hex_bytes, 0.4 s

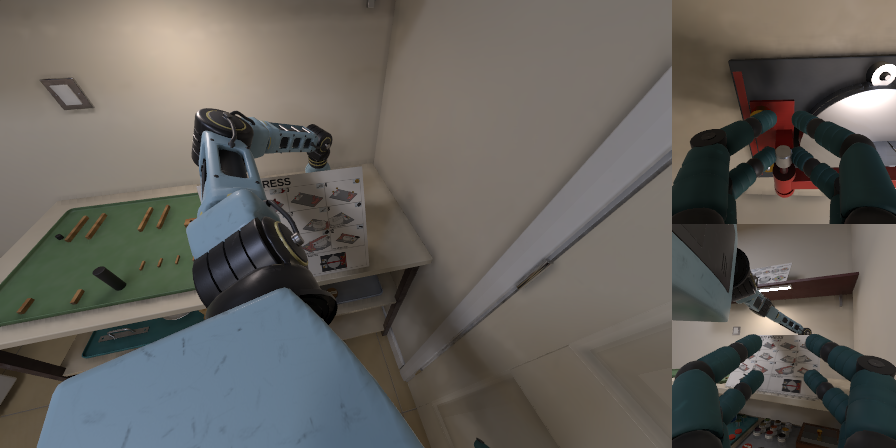R 190 442 -32, -45 -50 74, 87 -6 50, 36, tips 19 -26 131, 19 26 131, -19 26 131, -19 -27 131. L -66 512 672, -5 98 19, -97 0 -26, 12, tips 18 14 131, 19 -14 131, -19 -14 129, -19 13 130. Base. Head 63 46. Camera 1412, 0 72 70, 100 0 0

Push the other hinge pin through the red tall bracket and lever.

800800800800800800ABC800800800800800800800800800800800800789800814800800800E43800800800800800800800800800800800800800800800800800
